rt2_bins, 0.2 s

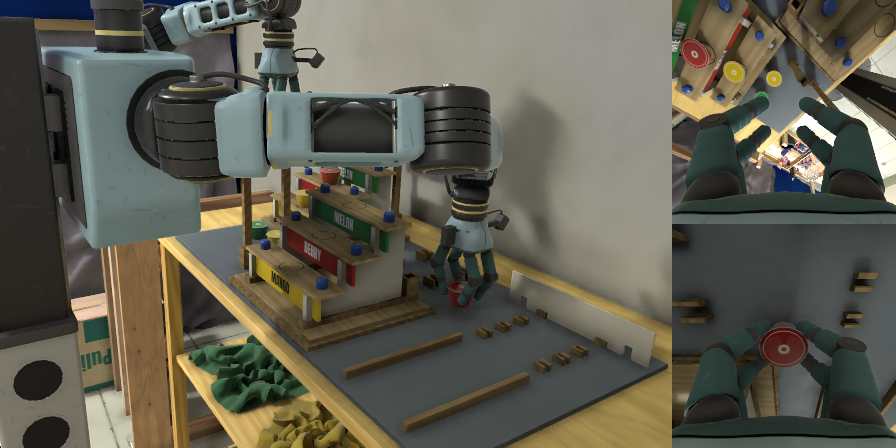R 546 -191 49, 0 0 -100, -1 -100 0, 25, tips 19 -21 131, 19 20 131, -19 21 131, -19 -21 131. L 403 208 300, 0 0 -100, -77 -64 0, 30, tips 18 23 131, 19 -23 131, -19 -23 131, -19 23 131. Base. Camera -164 -862 477, 53 79 -31, 84 -55 3

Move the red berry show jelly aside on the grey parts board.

0 128 128 127 128 128 128 232 128 128 128 128 128 128 128 128 128 128 128 128 128 128 128 128 128 128 186 128 128 128 128 128 128 128 128 128 128 128 128 128 128 128
